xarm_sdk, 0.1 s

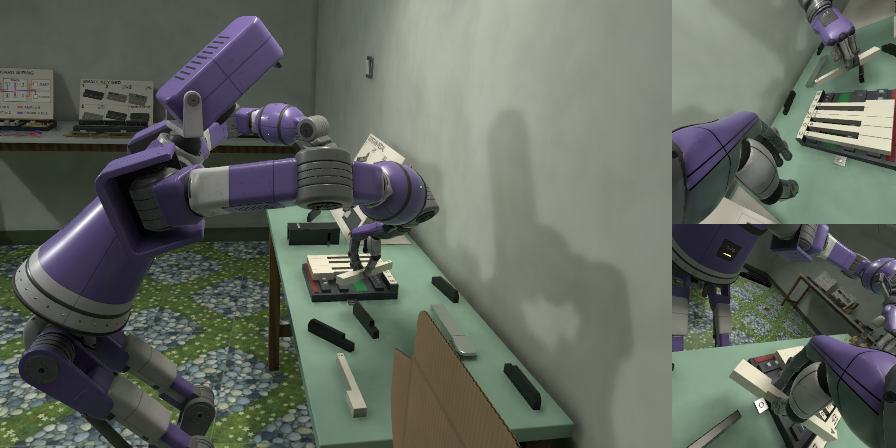R 491 -80 916, -6 8 -99, -57 81 10, 7, tips 15 33 124, 24 55 125, 7 55 125, -10 42 56. L 499 234 972, 0 0 -100, -76 65 0, 26, tips 15 -26 124, 24 -67 125, 6 -68 126, -10 -40 66. Base. Camera 191 -1229 1415, 19 93 -32, 98 -18 5
right.set_servo_cartesian([490.9, -80.1, 916.2, 174.1, 0.1, -144.7])
right.set_gripper_position(62)
right.move_thumb(15.5, 33.2, 124.3)
right.move_index(23.6, 55.4, 125.3)
right.move_middle(6.7, 55.0, 125.5)
right.move_ring(-10.0, 42.3, 55.7)
left.set_servo_cartesian([499.2, 233.9, 971.9, 180.0, -0.3, -130.4])
left.set_gripper_position(233)
left.move_thumb(15.3, -26.1, 124.3)
left.move_index(23.6, -67.4, 125.0)
left.move_middle(6.3, -67.5, 125.5)
left.move_ring(-9.9, -40.0, 66.3)
base.move(0.0, 0.0, 0.0)

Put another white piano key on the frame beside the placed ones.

right.set_servo_cartesian([477.4, -33.5, 916.2, 173.9, 1.0, -165.7])
right.set_gripper_position(0)
right.move_thumb(15.5, 45.2, 121.3)
right.move_index(22.6, 51.4, 124.3)
right.move_middle(5.7, 49.7, 122.4)
right.move_ring(-10.0, 43.3, 55.7)
left.set_servo_cartesian([498.9, 234.2, 971.9, 180.0, -0.3, -130.4])
left.set_gripper_position(240)
left.move_thumb(15.2, -26.0, 124.8)
left.move_index(23.5, -67.4, 125.0)
left.move_middle(6.3, -67.6, 125.5)
left.move_ring(-10.0, -40.1, 65.7)
